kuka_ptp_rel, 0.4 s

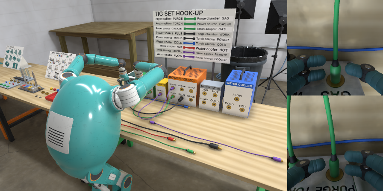R joints 116 32 -83 75 88 -80 -22, 580 19 52, 14 1 -99, -1 100 1, 27, tips 0 -23 130, 12 21 131, -12 21 131. L joints 117 61 -94 92 95 -71 -38, 579 177 50, 11 0 -99, 6 100 0, 28, tips 0 23 131, 12 -21 131, -12 -21 130. Torso joints 394. Base. Camera -658 -833 762, 74 50 -44, 53 -84 -7

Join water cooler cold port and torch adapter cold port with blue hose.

R: PTP_REL {A1 0.17, A2 0.12, A3 0.10, A4 0.33, A5 0.08, A6 -0.18, A7 0.23}
R: GRIP(29.3)
R: SET_thumb({thumb_x 0.0, thumb_y 2.1, thumb_z -0.8})
R: SET_index({index_x 0.0, index_y -1.3, index_z -0.7})
R: SET_middle({middle_x 0.0, middle_y -1.1, middle_z -0.2})
L: PTP_REL {A1 0.19, A2 0.26, A3 0.09, A4 0.35, A5 0.08, A6 -0.19, A7 0.11}
L: GRIP(29.5)
L: SET_thumb({thumb_x 0.0, thumb_y -2.9, thumb_z -0.8})
L: SET_index({index_x 0.0, index_y 1.0, index_z -0.1})
L: SET_middle({middle_x 0.0, middle_y 2.8, middle_z 0.2})
